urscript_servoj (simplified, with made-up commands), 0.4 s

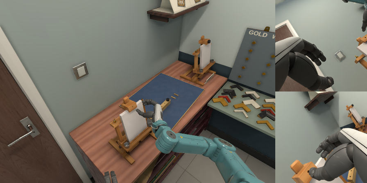R joints 22 54 -5 131 -15 -91 135, 518 -474 1145, 96 -16 -23, -14 -98 13, 36, tips 15 22 124, 24 73 125, 6 72 125. L joints 81 12 -101 114 -37 -67 103, 473 -150 1077, 70 -58 -42, -32 27 -91, 40, tips 15 -19 124, 24 -74 125, 6 -75 125. Torso joints 297. Base. Camera 243 -1 1696, 40 -66 -64, -87 -48 -6
right: servoj([0.3866, 0.9419, -0.0864, 2.2848, -0.2590, -1.5925, 2.3590])
right: rq_move(158)
right: set_thumb([0.015, 0.022, 0.124])
right: set_index([0.024, 0.073, 0.125])
right: set_middle([0.006, 0.072, 0.125])
left: servoj([1.4186, 0.2100, -1.7684, 1.9811, -0.6505, -1.1672, 1.7934])
left: rq_move(148)
left: set_thumb([0.015, -0.019, 0.124])
left: set_index([0.024, -0.074, 0.125])
left: set_middle([0.006, -0.075, 0.125])
set_torso([0.297])
set_base([0.000, 0.000, 0.0000])

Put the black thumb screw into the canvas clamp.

right: servoj([0.3787, 0.9433, -0.0791, 2.2756, -0.2555, -1.5815, 2.3646])
right: rq_move(177)
right: set_thumb([0.015, 0.023, 0.124])
right: set_index([0.024, 0.071, 0.125])
right: set_middle([0.007, 0.071, 0.125])
left: servoj([1.4188, 0.2010, -1.7680, 1.9705, -0.6466, -1.1649, 1.7924])
left: rq_move(147)
left: set_thumb([0.016, -0.020, 0.124])
left: set_middle([0.006, -0.074, 0.125])
set_base([0.011, -0.016, -0.0347])
